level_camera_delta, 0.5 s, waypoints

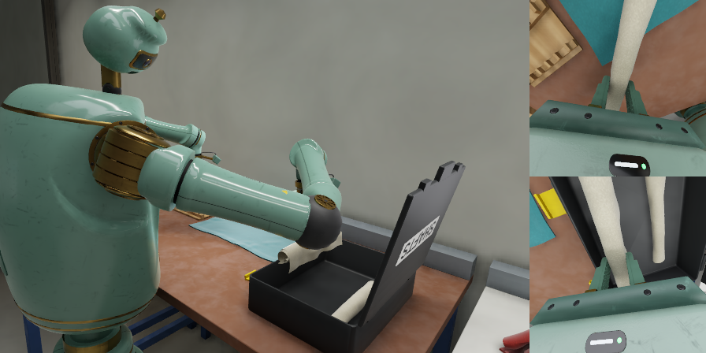R 134 367 846, 10 99 -9, 73 -13 -67, 28. L -239 384 1211, 0 100 0, 8 0 -100, 28. Base. Camera 509, 1 24 97, 100 -4 0

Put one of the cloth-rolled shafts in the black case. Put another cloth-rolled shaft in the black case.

R531549473500495500491 L500497500500500500490
